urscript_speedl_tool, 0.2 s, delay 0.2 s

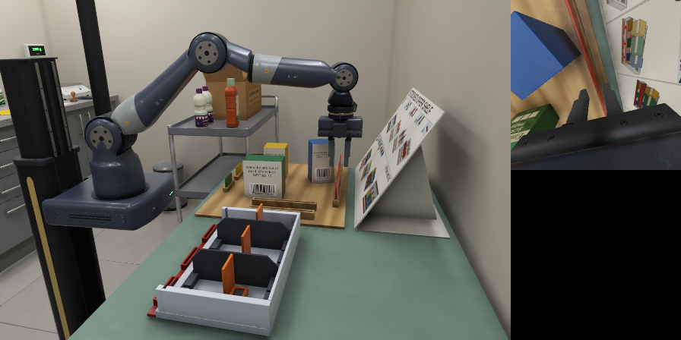R 215 302 948, 0 100 0, 97 0 -26, 27. Base. Camera 1254, -1 32 95, 100 3 0

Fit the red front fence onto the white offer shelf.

speedl(in_tool([0.000, -0.002, 0.066, 0.00, 0.00, -0.02]), a=5)
rq_move(193)
set_base([0.000, 0.000, 0.00])
